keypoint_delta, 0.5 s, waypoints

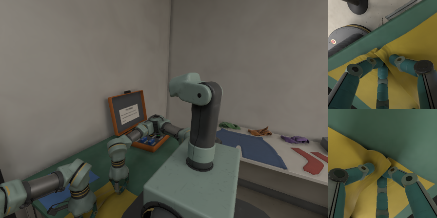R -195 606 600, 1 100 -1, 88 -2 -48, 9, tips 0 -24 147, 5 2 147, -7 4 147. L -284 606 435, 0 100 0, -88 0 48, 9, tips 0 22 148, 7 -3 148, -7 -3 147. Base. Camera 622, 1 28 96, 100 -4 0

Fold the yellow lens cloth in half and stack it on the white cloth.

R500502500507500497490501506t500504500i495497499m507496499 L499502501507501496492501504t500498499i495502499m507502499 B500500500
